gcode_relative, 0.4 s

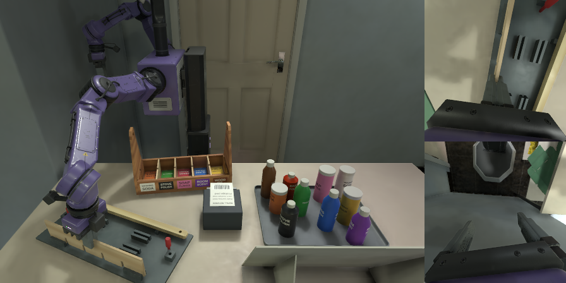R 338 52 294, 0 0 -100, -28 96 0, 94. L 105 825 72, 14 -6 -99, -35 -94 1, 5. Base. Camera -242 1291 640, 4 -87 -49, -100 -4 -1

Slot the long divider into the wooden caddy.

T2 G91 G1 X-60.7 Y-19.1 Z47.4 A0.0 B-0.1 C0.9 S0.0
